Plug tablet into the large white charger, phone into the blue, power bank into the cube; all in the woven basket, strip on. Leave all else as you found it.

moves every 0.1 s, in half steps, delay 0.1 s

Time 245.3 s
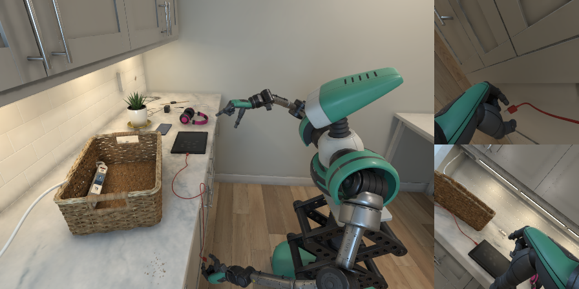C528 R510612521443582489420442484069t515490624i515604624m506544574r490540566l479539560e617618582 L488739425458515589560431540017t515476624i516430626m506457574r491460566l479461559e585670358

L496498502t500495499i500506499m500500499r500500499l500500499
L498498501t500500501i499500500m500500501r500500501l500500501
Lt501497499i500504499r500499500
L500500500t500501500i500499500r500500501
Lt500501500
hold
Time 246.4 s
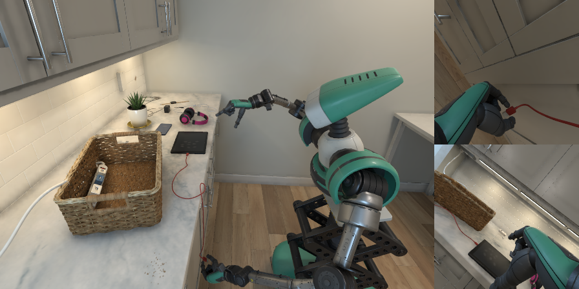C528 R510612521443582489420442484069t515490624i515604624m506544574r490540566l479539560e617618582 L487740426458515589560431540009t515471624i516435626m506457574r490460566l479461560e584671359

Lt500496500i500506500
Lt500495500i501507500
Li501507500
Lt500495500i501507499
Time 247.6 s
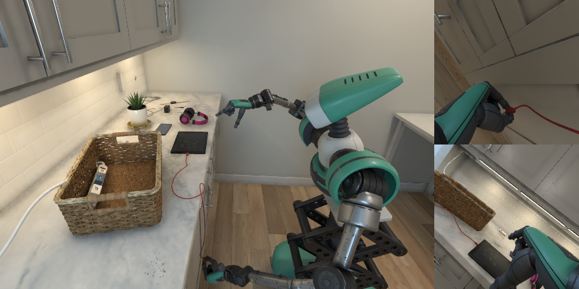C528 R510612521443582489420442484069t515490624i515604624m506544574r490540566l479539560e617618582 L487740426458515589560431540000t515463624i516446626m507457569r490460562l479460556e584671359

Lm500500497r500500497l500500498
hold
Lt504482493m500500497r500499498l500499498
Lt506483494i495517492l500499498
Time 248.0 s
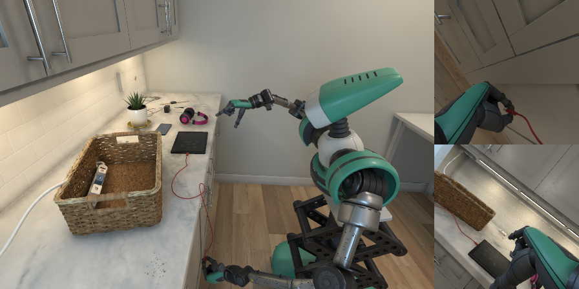C528 R510612521443582489420442484069t515490624i515604624m506544574r490540566l479539560e617618582 L487740426458515589560431540000t512462624i525449626m507457566r491460559l479460553e584671359

Lt508483494i495517492m500499498r499499498
Lt510484494r499499499l500499499
hold
Lt511483494i500518492m500499499r500498499l500499499
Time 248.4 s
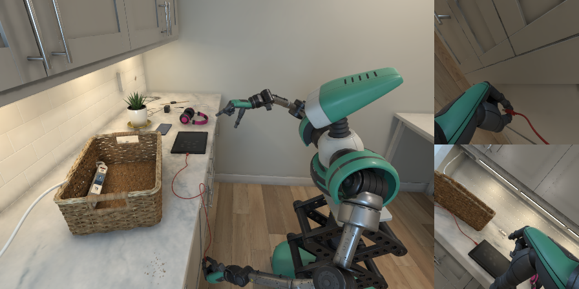C528 R510612521443582489420442484069t515490624i515604624m506544574r490540566l479539560e617618582 L487740426458515589560431540000t512462624i519447626m507456563r490459557l478459551e584671359

hold
Li501517492
hold
hold
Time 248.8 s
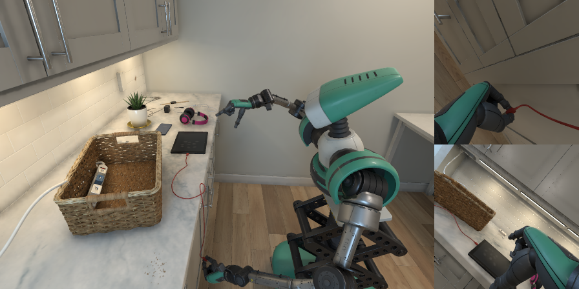C528 R510612521443582489420442484069t515490624i515604624m506544574r490540566l479539560e617618582 L487740426458515589560431540000t517464625i517447626m507455563r490457556l478458551e584671359

Li503516494
hold
hold
Lt502482493i502518492
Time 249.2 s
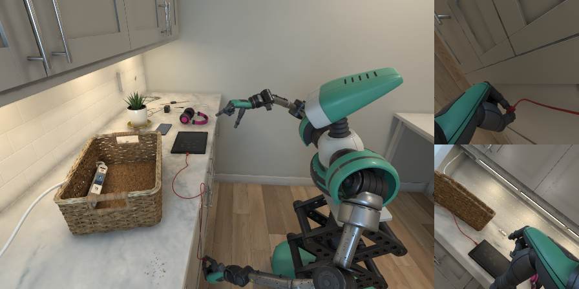C528 R510612521443582489420442484069t515490624i515604624m506544574r490540566l479539560e617618582 L487740426458515589560431540000t519463624i518446626m507455563r490457556l478458551e584671359

hold
L519490493497502499500t502478491i503523490
L550476479496502500500i504523490
L563458469489506501500t502477490
